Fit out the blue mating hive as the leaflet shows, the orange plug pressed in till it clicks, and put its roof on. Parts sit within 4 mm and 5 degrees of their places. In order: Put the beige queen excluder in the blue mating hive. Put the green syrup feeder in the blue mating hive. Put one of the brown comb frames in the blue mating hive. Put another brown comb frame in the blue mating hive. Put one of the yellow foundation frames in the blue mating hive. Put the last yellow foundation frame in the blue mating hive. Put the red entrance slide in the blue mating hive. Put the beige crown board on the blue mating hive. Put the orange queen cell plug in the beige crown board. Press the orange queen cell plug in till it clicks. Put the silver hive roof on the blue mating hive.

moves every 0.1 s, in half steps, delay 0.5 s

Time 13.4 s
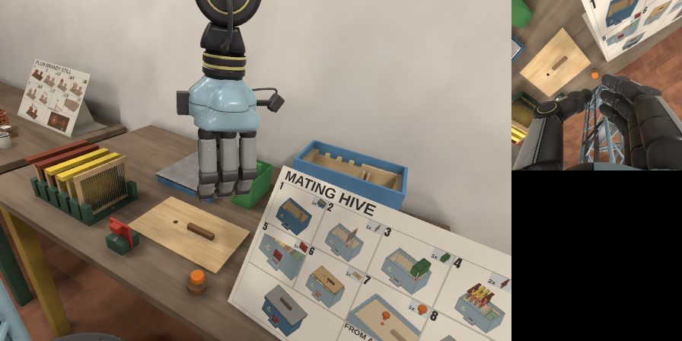C529 R492563352501600498546497411011t500482674i530516677m500516677r470516677e502378356

R480506525500464500500
R477506525500464500500
R477504525499462499500
R479504524499462499500
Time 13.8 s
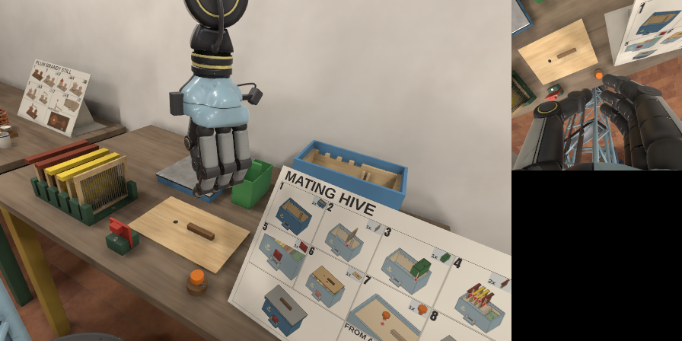C529 R487564358502600498570497428015t500480675i530518678m500518678r470518678e500380366

R479504524500462500500
R479506524500462500500
R479506524500462500500
R477506525500462500500
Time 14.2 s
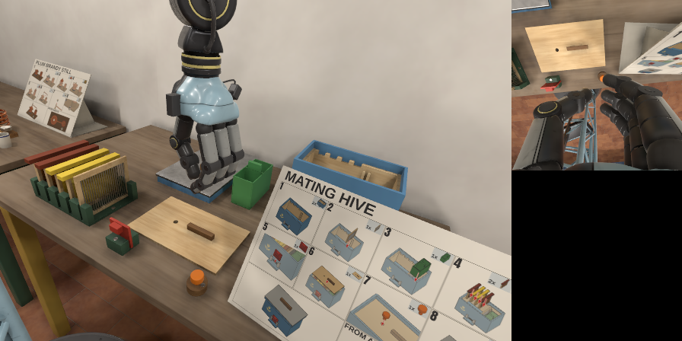C529 R482565363503600498587496451015t500480675i530518678m500518678r470518678e498382377

R477504523500462500500
R477504523501462499500
R479504524501462499500
R477506523499462499500
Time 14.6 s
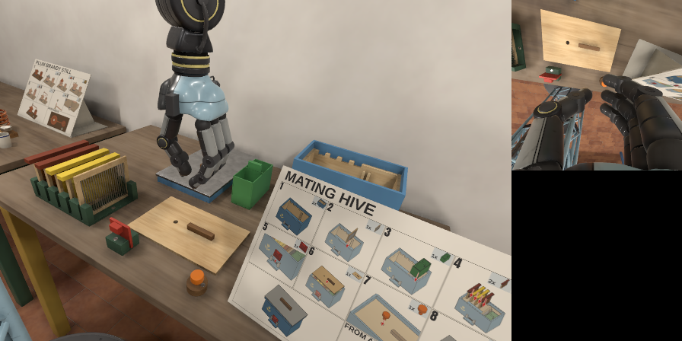C529 R478566369504600499597496477015t500480675i530518678m500518678r470518678e494384388

R477506523499462499500
R477506523500462500500e465514557
R477504523500462500500e463514553
R477504523501462499500e465514552
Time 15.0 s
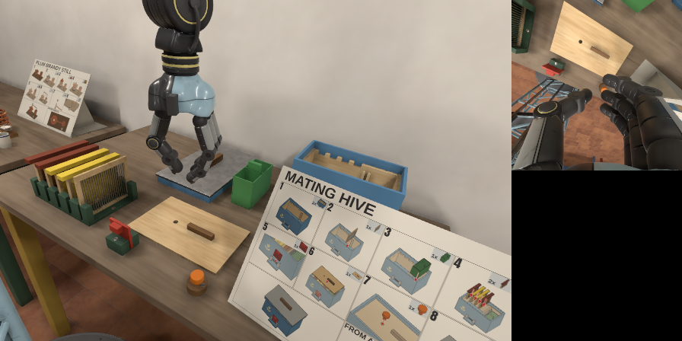C529 R473567374505600501600495506015t500480675i530518678m500518678r470518678e489387398

R474506523501462499500
R474506523500462500500
R476506521500462500500
R477504523500462500500
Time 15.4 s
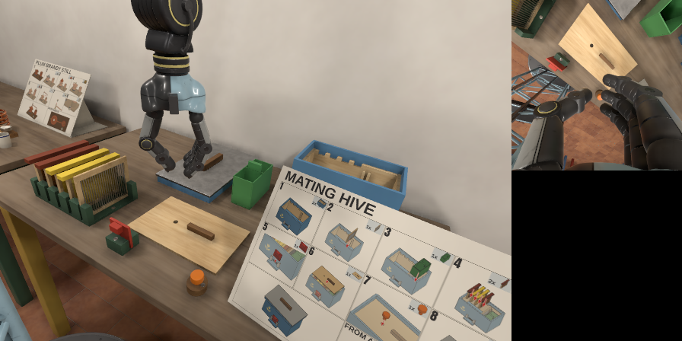C529 R469568378505600501595495531015t500480675i530518678m500518678r470518678e482390410

R474504523500462500500
R474506523500462500500
R474506523501462499500
R474506523501462499500
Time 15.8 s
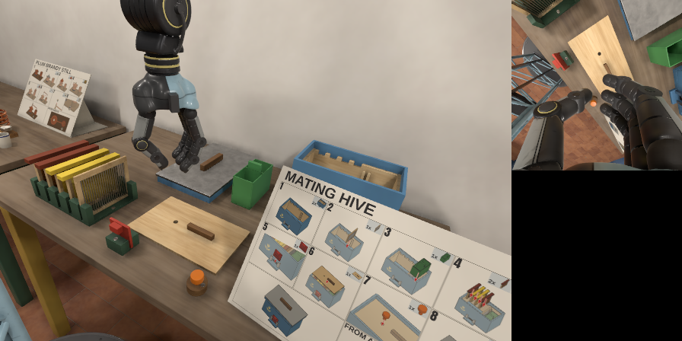C529 R463570383504600503580494559015t500480675i530518678m500518678r470518678e474393420

R473506521500464500500
R474506523500464500500
R474504523501462499500
R473504521501462499500
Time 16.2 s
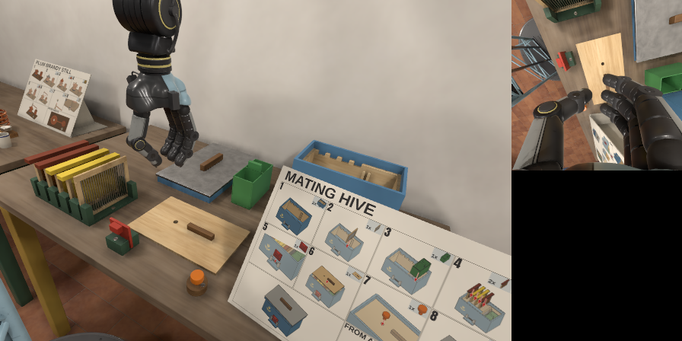C529 R458571388504600505563494577015t500480675i530518678m500518678r470518678e464395429

R470506522500462500500
R472506523500462500500
R472506523500462500500
R472506523500462500500
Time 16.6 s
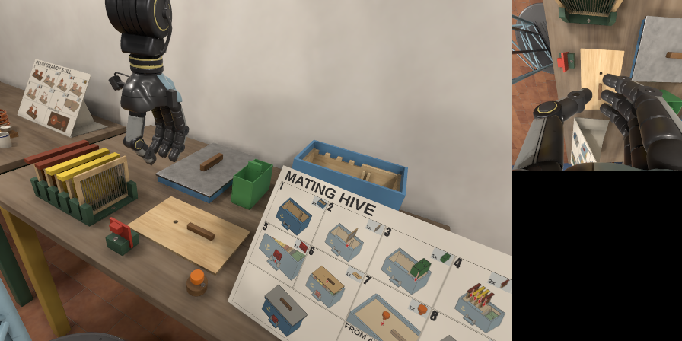C529 R452572393502600506536493593015t500480675i530518678m500518678r470518678e453398438

R470506522501462501500e437514529
R470506522501462501500e435514528
R469506523501462499500e439510523
R469504523501462499500e436508521
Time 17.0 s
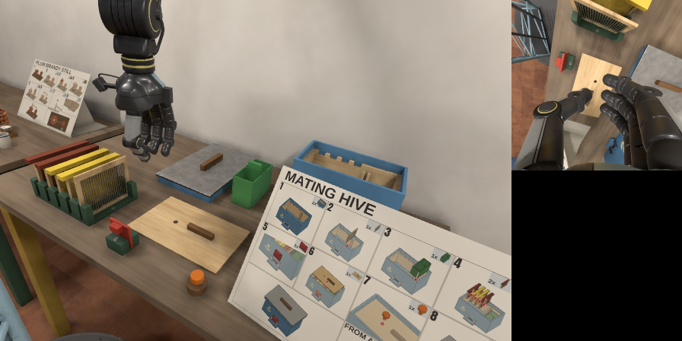C529 R446573397501600507512493599015t500480675i530518678m500518678r470518678e441401445

R474504517500472500500
hold
R499500501500498500500
hold
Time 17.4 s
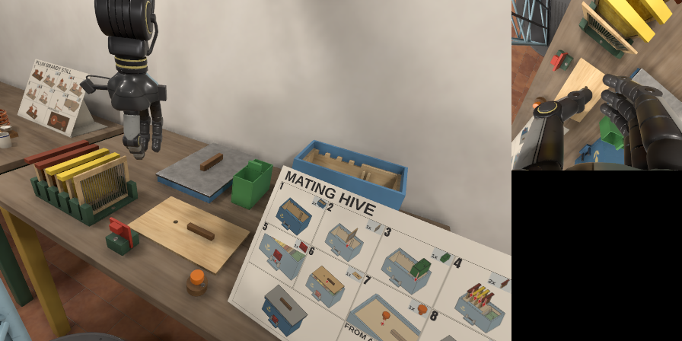C529 R439575403499600507480493598015t500480675i530518678m500518678r470518678e428403450

hold
R489502506500490500500
R478504515500474500500
R469504523501464501500
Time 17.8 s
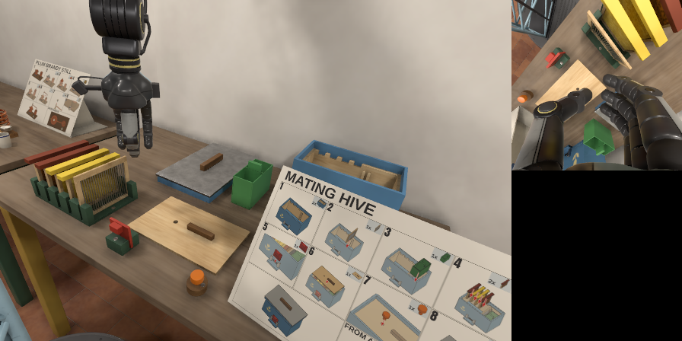C529 R436575405498600507471493595015t500480675i530519678m500518678r470518678e421404452

R463506526501462501500
R463506526500462500500
R463506526500462500500
R459506528500462500500
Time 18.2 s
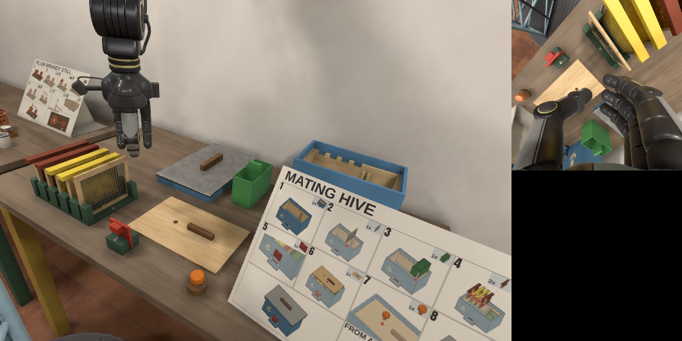C529 R433575407497600507459493591015t500480675i530518678m500518678r470518678e417405453

R459506528501462501500
R458504529501462501500
R458504532500462500500
R461502532500466500500
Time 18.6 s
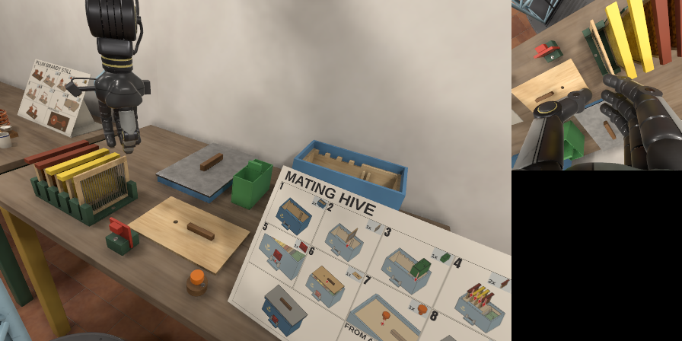C529 R425577412495600506435492576015t500480675i530518678m500518678r470518678e404405455

R468502527500472500500
R480502520501482501500e469498499
hold
hold
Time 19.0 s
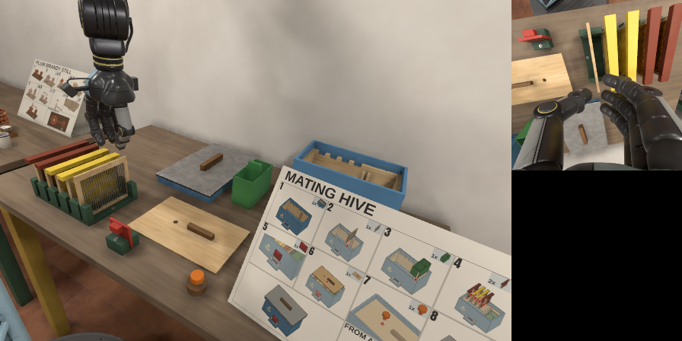C529 R416578419493600505417492554015t500480675i530519678m500518678r470518678e390405455

hold
hold
hold
B498500500
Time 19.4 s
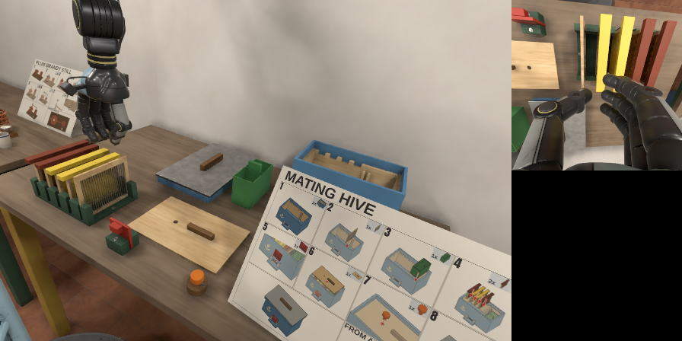C529 R412578422492600504411491545015t500480675i530519678m500518678r470518678e383404455

B489500500
B474500500
B462500500
B459500500
B466500500
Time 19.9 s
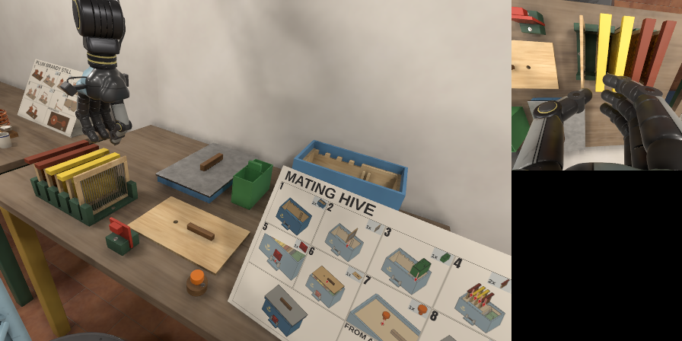C529 R412578422492600504411491545015t500480675i530519678m500518678r470518678e383405454

B482500500
hold
hold
hold
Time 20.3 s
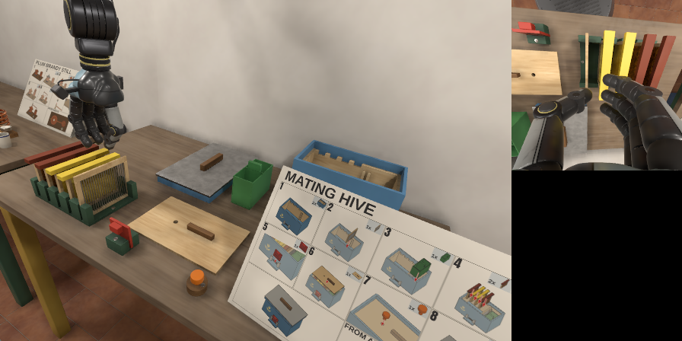C529 R411578410492600504411491545015t500480675i530519678m500518678r470518678e382404441

hold
hold
hold
hold
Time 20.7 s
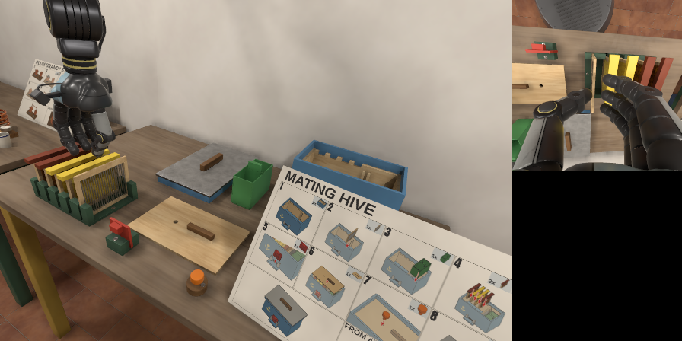C529 R410578404492600504411491545015t500480675i530519678m500518678r470518678e381405436

hold
hold
hold
hold
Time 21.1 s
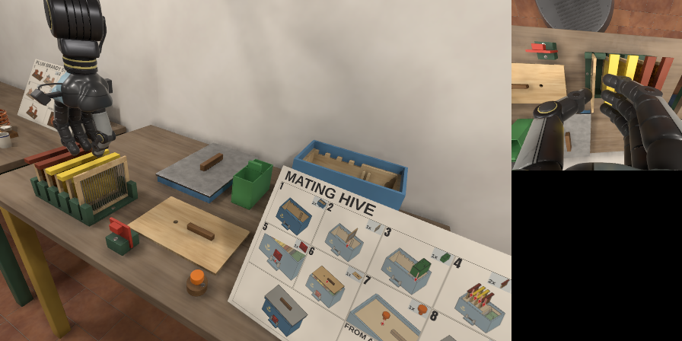C529 R410578404492600504411491545015t500480675i530519678m500518678r470518678e381405436

R500498497
hold
R500500500
R500512500
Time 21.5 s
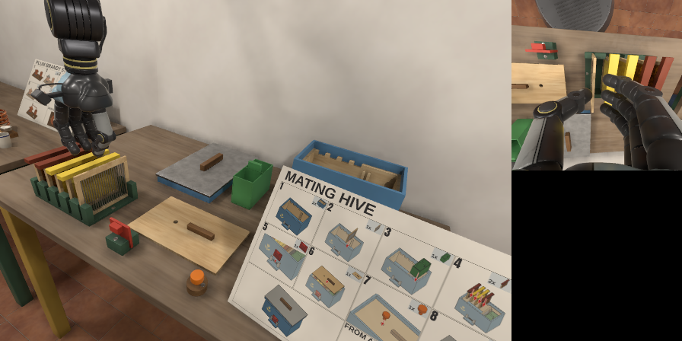C529 R410578404492600504411491545015t500480675i530519678m500518678r470518678e381405436

R501530499
R501542499
R501542501
R500536500
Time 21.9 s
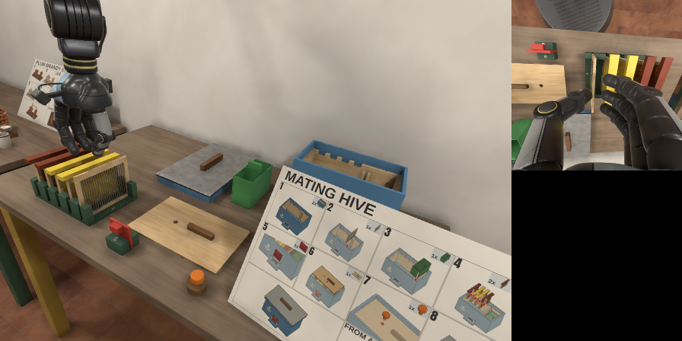C529 R410578403492600504411491545015t500480675i530519678m500518678r470518678e381404436

R501530499
R500526500500502500500
R501526499
R500518500
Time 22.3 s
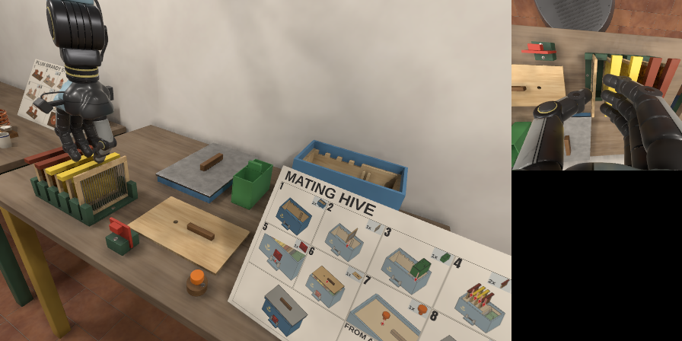C529 R410584403492600504411491545015t500480675i530519678m500518678r470518678e381413438

R500508500
hold
hold
Rt500501501i500498500m500498500r500498500
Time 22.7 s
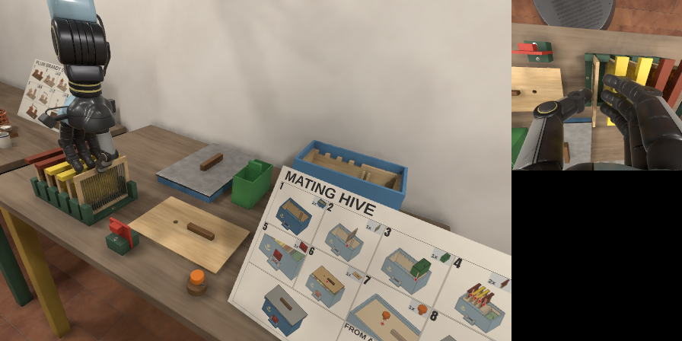C529 R410592403492600504412491546015t500480675i530519678m500518678r470518678e381420440

Rt500504501i500495500m500495500r500495500
Rm500495500r500495500
Rt500506500i500495500m500495500r500494500
Rt500506500i500495500m500494500r500494500
